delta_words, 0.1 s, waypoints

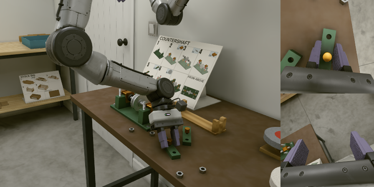R -109 -17 1451, -74 64 -22, -27 1 96, 94. L 100 413 679, 17 79 -59, -96 0 -28, 28. Base. Camera 437, 1 34 94, 100 -2 0

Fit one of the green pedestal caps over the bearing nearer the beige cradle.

R right 0 L up 6 away 1 tipaway 0 close 28 B499500500
